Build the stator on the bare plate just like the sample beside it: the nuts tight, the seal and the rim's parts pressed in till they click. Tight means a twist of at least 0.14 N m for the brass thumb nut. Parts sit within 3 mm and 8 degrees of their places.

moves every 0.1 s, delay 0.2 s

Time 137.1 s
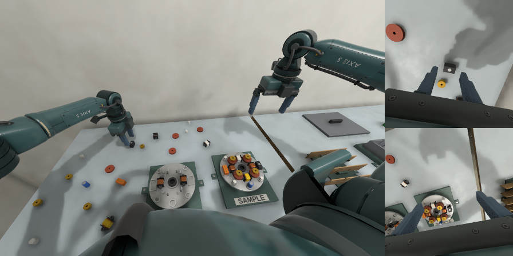C543 R573575350500600500600500508110e623531294 L429616351500600500500500600046e410548280

L500504501
L501509501501500499500
L501513501
L500513500500499500490
L500511500
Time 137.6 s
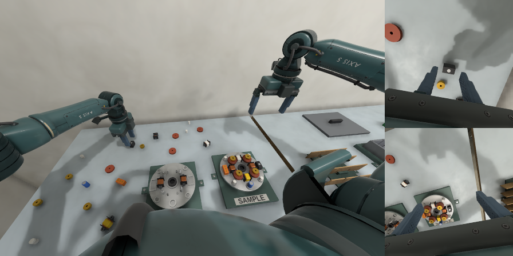C543 R573575350500600500600500508110e623531294 L429617351499600500501500600046e411549280

L500509500500500500500
L500506500
hold
hold
L500499500500500500464
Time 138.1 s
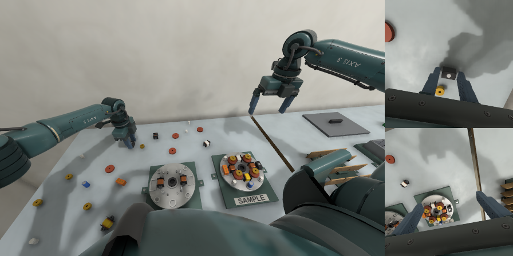C543 R573575350500600500600500508110e623531294 L429623352500600500500500600036e412552280

hold
hold
hold
hold
hold
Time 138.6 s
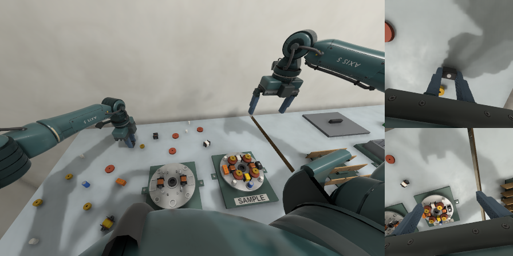C543 R573575350500600500600500508110e623531294 L429623352500600500500500600027e412552280

L500496500
L500491500
L500484500
L502478499
L512472493
L525469484500499500500
L539474474499498500500
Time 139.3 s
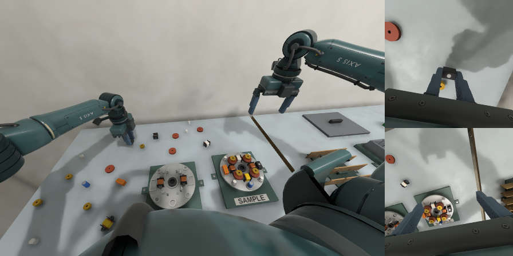C543 R573575350500600500600500508110e623531294 L429617351500600501500499600027e411549280

L548482467499497500500e494485497
L553490464499496500500e499489499
L555493463499496499500e505492503
L556495463499496499500
L555495463500496500500
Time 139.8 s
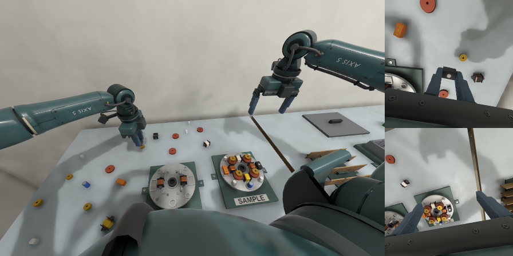C543 R573575350500600500600500508110e623531294 L450605338499600501496499600027e407541278

L556494463500497500500
L556495463499497499500
L555496463499496499500
L553498464
L546504469500498500500
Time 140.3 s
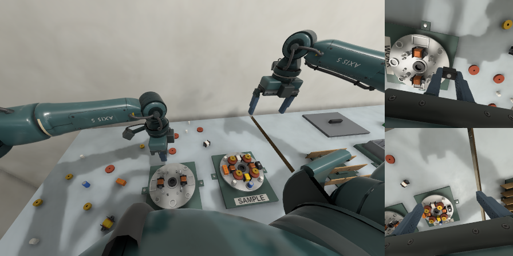C543 R573575350500600500600500508110e623531294 L480602319500600500490500599027e416538283

L537511475500498500500
L521518486
L507521495
L501518500
L500512500
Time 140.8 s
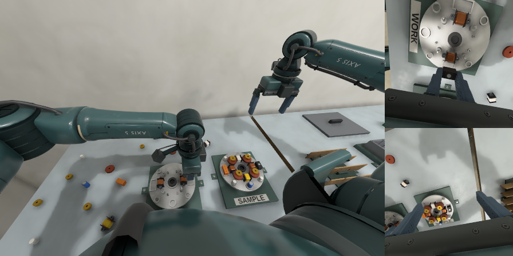C543 R573575350500600500600500508110e623531294 L502606304499600500486500599027e430540288

L500505500
hold
hold
hold
L500502501
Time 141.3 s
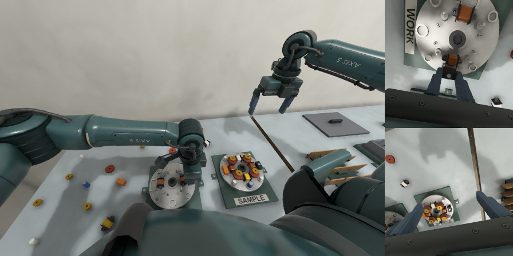C543 R573575350500600500600500508110e623531294 L502612304500600500486500599027e431543288

L500504501
L501506500
L500507500
L500505500
hold
hold
